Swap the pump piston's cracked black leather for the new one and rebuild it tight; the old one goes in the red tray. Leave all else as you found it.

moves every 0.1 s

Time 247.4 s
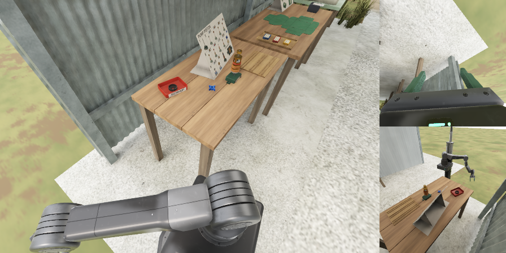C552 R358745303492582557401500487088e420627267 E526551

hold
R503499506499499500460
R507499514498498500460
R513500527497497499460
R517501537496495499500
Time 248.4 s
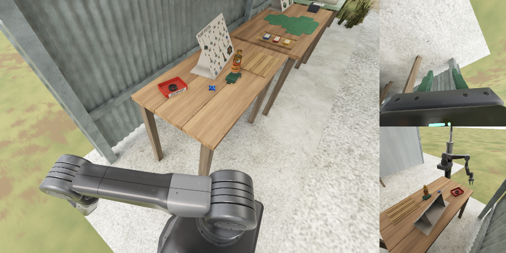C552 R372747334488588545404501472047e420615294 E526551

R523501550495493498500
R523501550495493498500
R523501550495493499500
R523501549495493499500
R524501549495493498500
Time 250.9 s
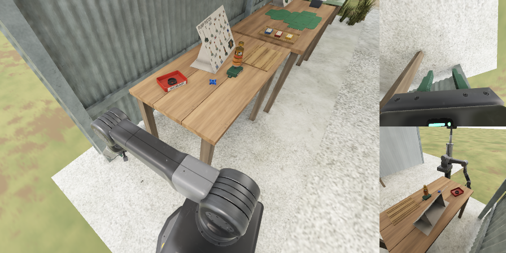C552 R396749390486597522415500447047e436613339 E526551

R501527500e499529499
R500526500e500528500
R500523500e499525499
R500521500e500523500
R501522500e500524500
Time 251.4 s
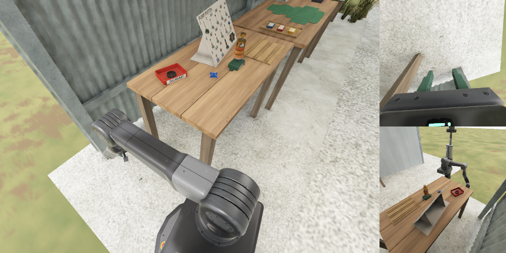C552 R396750390486597522415500447047e436615339 E526551

R501522500e500524500
R500522499e500524500
R500521499e499523499
R500522500e500524500
R501522500e500524500
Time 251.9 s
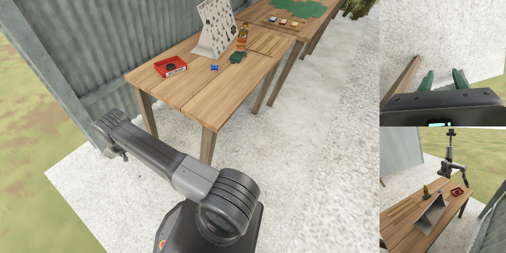C552 R396750390486597522415500447047e436614339 E526551

R501523500e500525500
R500523500e500525500
R500523500e499525499
R500522500e500524500
R500522500e500524500
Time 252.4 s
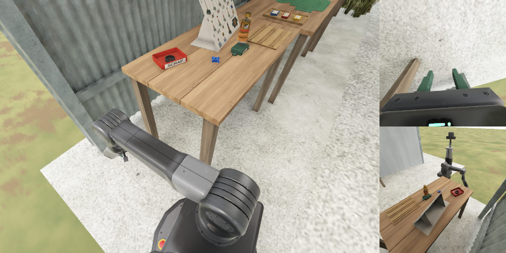C552 R396750390486597522415500447047e436615339 E526551

R501522500e500524500
R501521499e499522499
R500521499e500523500
R500522500e499525499
R501521500e500523500
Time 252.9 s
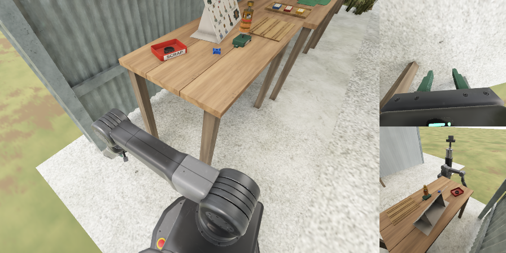C552 R396750390486597522415500447047e436615339 E526551

R501519500e500521500
R500518500e500520500
R500520500e500522500
R500522500e500524500
R500521500e499523499
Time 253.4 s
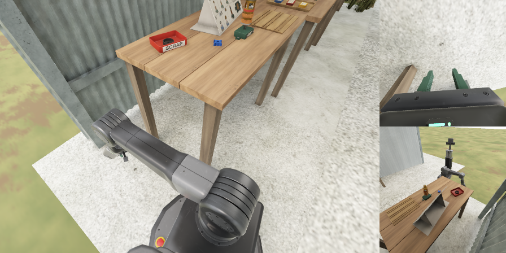C552 R396750390486597522415500447047e436615339 E526551

R500521500e500523500
R500523500e500525500
R501523500e499524499
R501523500e500524500
R500522500e500524500
